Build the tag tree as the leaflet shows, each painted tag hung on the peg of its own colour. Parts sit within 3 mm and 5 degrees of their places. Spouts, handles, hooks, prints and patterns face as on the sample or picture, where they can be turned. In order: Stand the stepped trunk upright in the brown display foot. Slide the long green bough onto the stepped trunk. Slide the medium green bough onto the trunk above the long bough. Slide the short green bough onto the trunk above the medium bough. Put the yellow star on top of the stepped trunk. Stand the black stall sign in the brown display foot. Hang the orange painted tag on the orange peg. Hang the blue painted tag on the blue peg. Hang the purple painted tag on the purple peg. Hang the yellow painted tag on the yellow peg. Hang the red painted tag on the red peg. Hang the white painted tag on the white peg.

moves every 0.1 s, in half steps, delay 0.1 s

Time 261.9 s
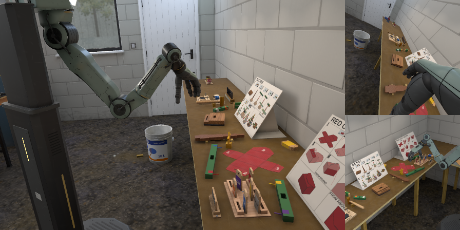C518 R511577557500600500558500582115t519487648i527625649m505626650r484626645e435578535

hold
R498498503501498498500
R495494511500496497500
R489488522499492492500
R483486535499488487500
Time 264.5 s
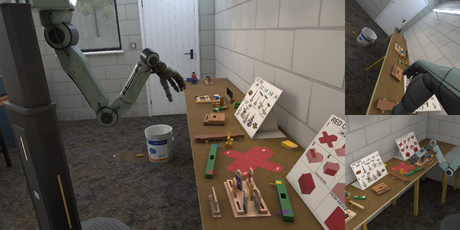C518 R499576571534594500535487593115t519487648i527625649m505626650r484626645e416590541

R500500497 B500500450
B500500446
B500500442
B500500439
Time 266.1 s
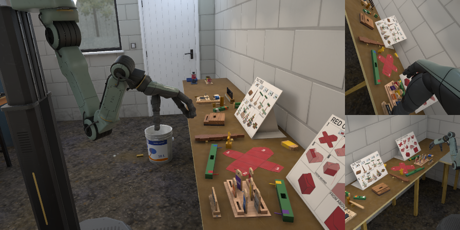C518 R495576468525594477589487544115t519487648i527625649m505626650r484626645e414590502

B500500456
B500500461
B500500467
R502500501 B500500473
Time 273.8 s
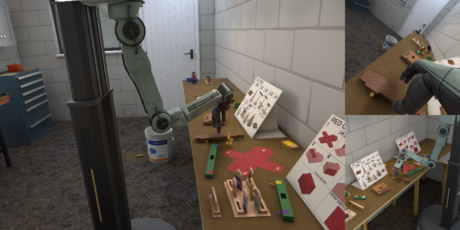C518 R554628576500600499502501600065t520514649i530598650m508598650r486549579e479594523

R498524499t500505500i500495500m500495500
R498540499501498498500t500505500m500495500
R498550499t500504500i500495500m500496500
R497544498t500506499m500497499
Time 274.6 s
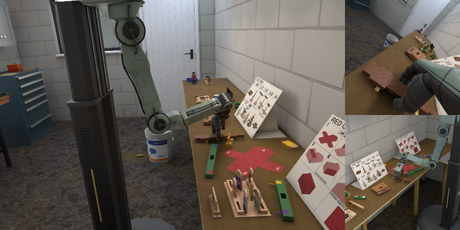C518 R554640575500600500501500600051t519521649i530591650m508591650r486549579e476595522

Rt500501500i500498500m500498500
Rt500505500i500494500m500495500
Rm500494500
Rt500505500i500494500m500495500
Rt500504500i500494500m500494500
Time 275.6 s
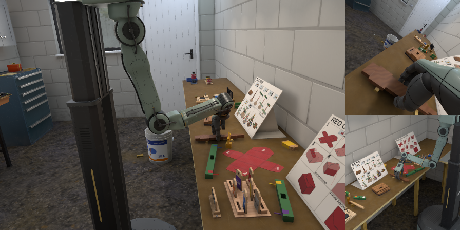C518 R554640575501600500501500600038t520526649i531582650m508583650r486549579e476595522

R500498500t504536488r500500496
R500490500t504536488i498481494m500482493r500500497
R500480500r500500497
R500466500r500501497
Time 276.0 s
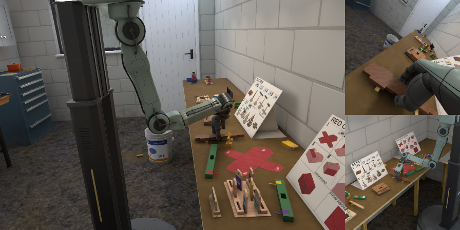C518 R554640575501600500501500600035t519529648i530582650m508582650r486549574e476595522

R500456500
R500460500r500501497
R500474500
R500488500r500501497
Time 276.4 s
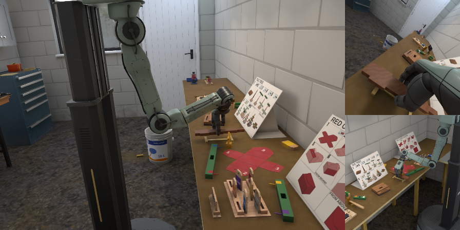C518 R554632575501600500501500600035t519528648i531582650m509582650r486550571e478594522

hold
hold
R499494502501500498500
R500488507500500493500
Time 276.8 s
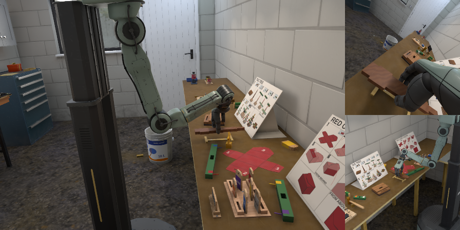C518 R554630575501600500501500600035t519528648i531582650m509582650r486551568e478594523

R498480516498502486500
R497472525497504480500
R497464535497504473500
R497458542496502468500
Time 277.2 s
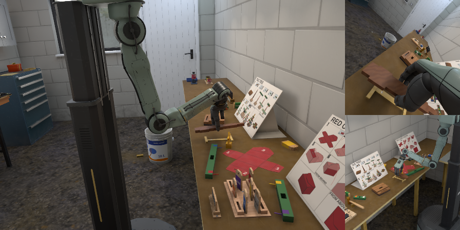C518 R554626579510599499502501600035t519528648i531582650m509582650r486551568e475595523

R497458549497502466500
R498460552498504464500
R498462555496504463500
R500464559496504463500
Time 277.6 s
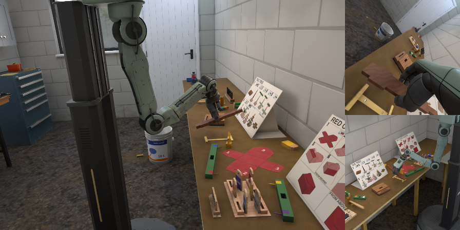C518 R555617589535594495506503600035t519528648i531582650m509582650r486551568e469596523

R501466562497504466500
R501470562497504466500
R502472563496504463500
R501476564496502463500
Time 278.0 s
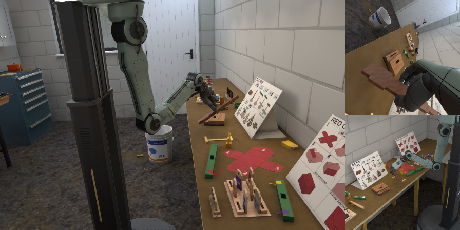C518 R556609602558581491510504599035t519528648i531582650m509582650r486551568e466596525

R500480566496502463500
R502484567497504466500
R503486566497504466500
R504488567496502463500
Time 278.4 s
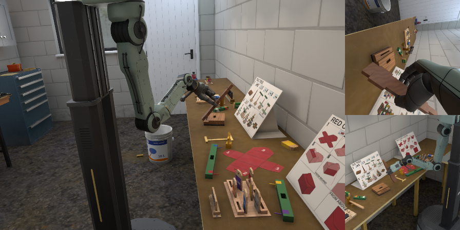C518 R557604616577562487514504599035t519528648i531582650m509582650r486551568e465596529

R504494567496502463500
R504498567495504465500t505536488m498482494r500501499
R504502564495504465500
R505506562495502465500
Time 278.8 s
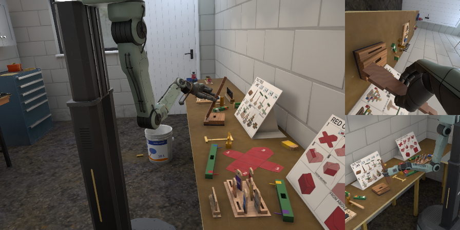C518 R558601631591538482518502598035t520528648i531582650m509582650r486551568e466595536

R506510558497502466500
R506512553497504469500
R505514545497502473500
R502514538497502476500
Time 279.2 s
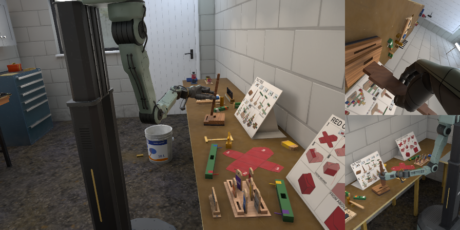C518 R560601644597514479521499598035t521528649i531582650m508581650r486552567e467592546

R503512527497502483500
R503512517499500492500
R501508508
hold
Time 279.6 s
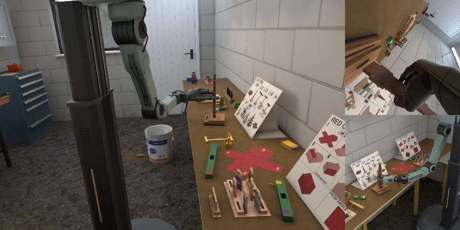C518 R560604650597500478522498597035t521528649i531582650m508581650r486552567e469589553

hold
Rt502537488i498481495m500484494
hold
R501500498498500499500
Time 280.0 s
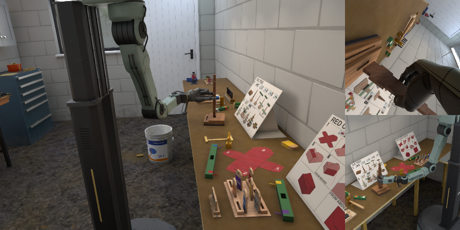C518 R560604651598500478522498598035t521528649i531582650m508582650r486552567e469589553

R500502497
R498504499496500499500
R500504500493500500500
R500504500494500498500
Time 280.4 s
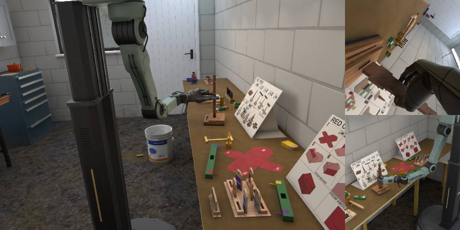C518 R560605650598499478522500598035t520528649i531582650m508582650r486552567e469589553

R501504498496498499500
hold
hold
hold
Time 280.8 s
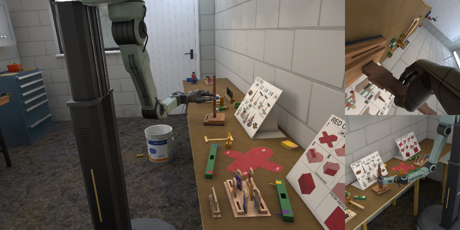C518 R560606650598498479521503598035t520528649i531582650m509582650r486552567e469589553

R497502500
R496504502503500500500
R499508502
R500512500503500500500
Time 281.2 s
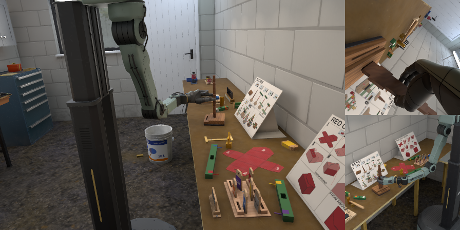C518 R560606651598498479521502598035t520528649i531582650m509582650r486552567e469589553

R500512500
R500508500
hold
hold
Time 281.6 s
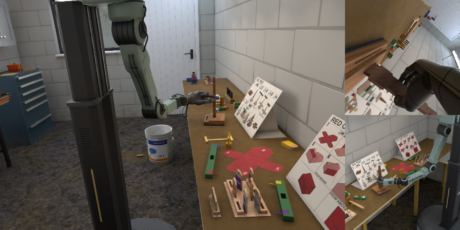C518 R560609651598499479521501598035t520528649i531582650m509582650r486552567e469589553

hold
R500502500
R500508500
R501510498
R501512498
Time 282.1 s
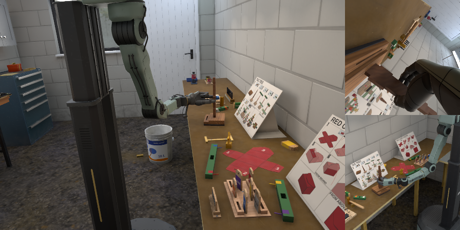C518 R560610651598499479521501598035t520528649i531582650m509582650r486552567e469589554

R498514499
R498514499
R500510500
R501508498
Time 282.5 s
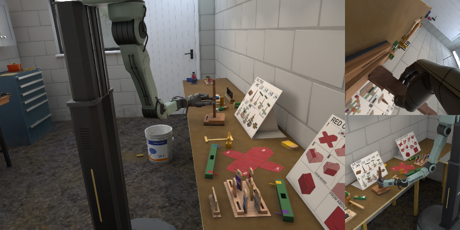C518 R560613651598498479521501598035t520528649i531582650m509582650r486552567e470589554

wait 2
Rt501528492i498486496m499487495
R500502500t500510498i499495499m500495499
Rt500499500i500501500m501500500
Rm500501500
Ri500501500
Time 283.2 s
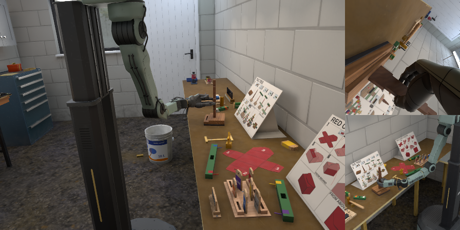C518 R560613651598498479521501598037t520527649i531583650m509583650r486552567e470589554

Rt501500500m500501500
Rt501498500i500503500m500503500
Rt501494500i500507500m500507500r500499503
R500500500t500491499i500510499m500509499r500499506
Rt499494500i500507500r500499506
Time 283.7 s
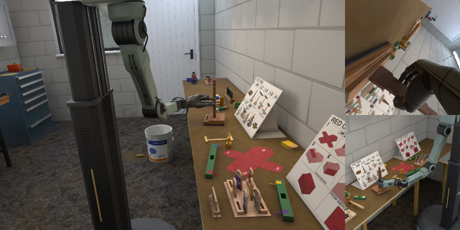C518 R560614651598499479521501598044t520524649i531587650m509587650r486552568e470589554

Rt499498500i500503500r500499507
Rm500501500r500499506
Rr500498505
R492500501
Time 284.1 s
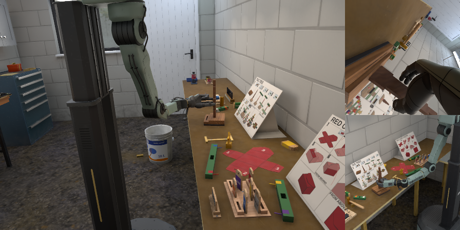C518 R560614651598499479521501598056t519518649i531594650m509594650r487550576e470589554

R483500503r500499502
R472500505
R465500507
R468500507
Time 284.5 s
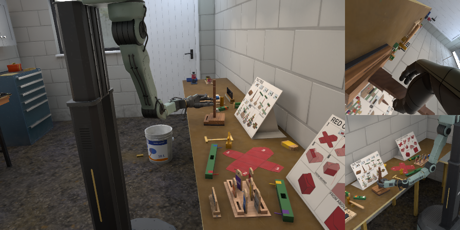C518 R557614651598499479521501598056t519519649i531594650m509594650r487548580e468589554

R479500505
R489500502
hold
hold
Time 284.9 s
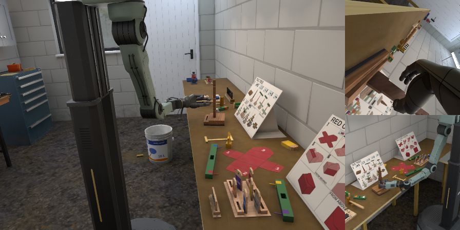C518 R551614652598499479521501598056t519519649i531594650m509594650r487548580e467589554

hold
R502496501
R500488500e500488500
R500474500e500474500
R500464500e500464500
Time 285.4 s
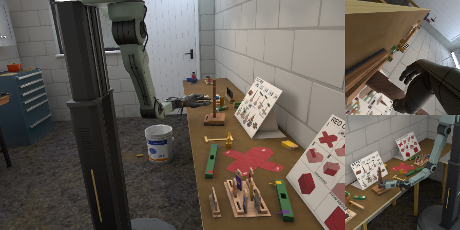C518 R552613652598498479521501598056t519519649i531594650m509594650r487548580e467588554

R500454500e500462497
R500450500e500462497
R500456500e500462497
R500462500e500462500
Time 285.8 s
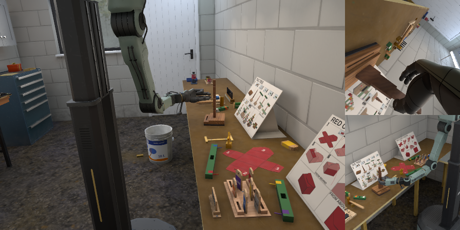C518 R551603652598499479521501598056t519519649i531594650m509594650r487548580e467580554

R500464500e500462500
R500462500e500462500
R501462498e500462500
R500462497e500460500
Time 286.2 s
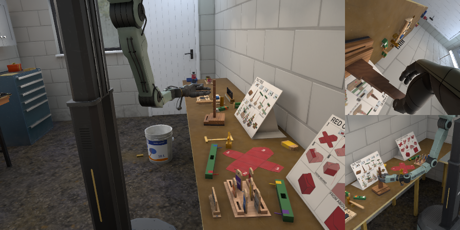C518 R551594653598499479521501598056t519519649i531594650m509594650r487548580e467572554

R498462499e500458500
R500458500e500458500
R500458500e500460500
R500460500e500460500
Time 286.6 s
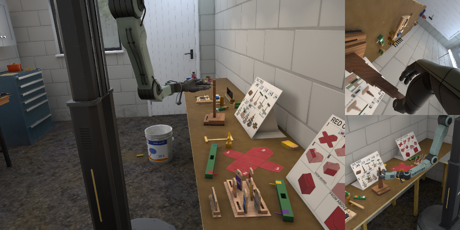C518 R551586652598499479521501598056t519519649i531594650m509594650r487548580e467563554

R500462500e500460500
R500460500e500460500
R500466500e500460500
R500476500e500462503
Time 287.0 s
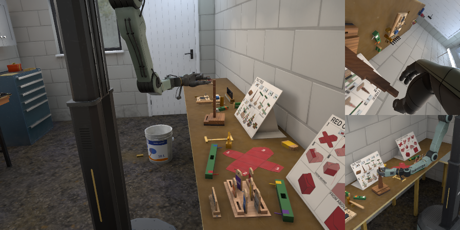C518 R551577652598499479521501598056t519519649i531594650m509594650r487548580e467554554

R500488500e500478503
hold
hold
hold
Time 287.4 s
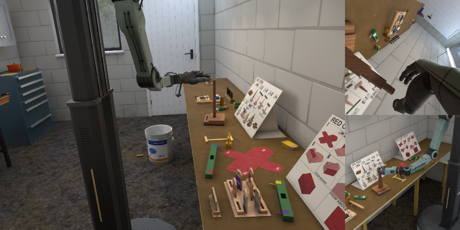C518 R551574652598499479521501598056t519519649i531594650m509594650r487548580e467549554

hold
R504492501498498503500t500501500i500498500m500499500
R510482500495496507500i500499500m499500500
R520468497493494510500t500507500i499496500m499497500r500500499
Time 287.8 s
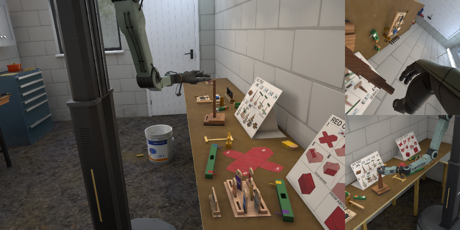C518 R552573653598500480520503598055t519519649i531593650m509593650r487548580e467549554

R523458494488490514500t500501500i500498500m500499500r500500499
R525458488487488515500t500502500i500498500
R523460484487488515500m500498500r500500501
R524466480486488517500m500498500r500500501
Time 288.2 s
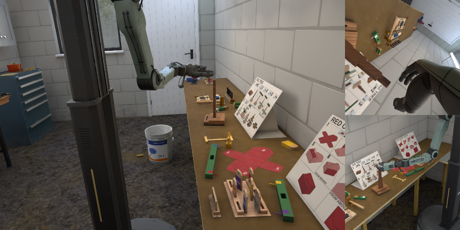C518 R557565651599509487512513598050t519522649i531590650m508592650r487548579e468551549

R523474474486488517500
R522480469486488517500
R519488462485486518500
R517496451483484520500
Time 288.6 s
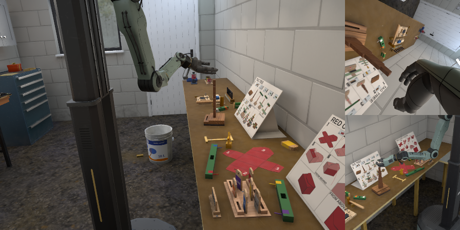C518 R562560646598520495500525597049t519522649i531590650m508590650r487548580e470552545

R515502440482484522500
R515512430481484523500
R511524422480482525500
R505532416478482524500
